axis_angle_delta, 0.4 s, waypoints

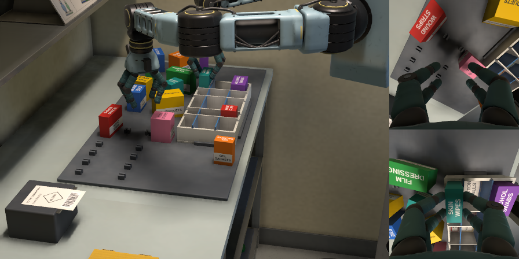R 568 -69 98, 0 1 -100, -93 -36 0, 27, tips 19 -21 131, 19 22 131, -19 21 131, -19 -21 131. L 559 260 135, 0 0 -100, -51 -86 0, 49, tips 19 32 131, 19 -32 131, -19 -32 131, -19 32 131. Base. Camera -385 1480 810, 48 -75 -45, -84 -54 0

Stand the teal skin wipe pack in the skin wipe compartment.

right position: 0.0 -0.1 -1.6; rotation: -0.90 0.40 0.16 0.1; gripper: 1.2; thumb: 0.0 0.3 -0.1; index: 0.0 -0.5 -0.2; middle: 0.0 -0.7 -0.2; ring: 0.0 0.7 -0.2
left position: 0.0 0.0 0.0; thumb: 0.0 0.0 0.0; index: 0.0 0.0 0.0; middle: 0.0 0.0 0.0; ring: 0.0 0.0 0.0
base: 0.0 0.0 0.0
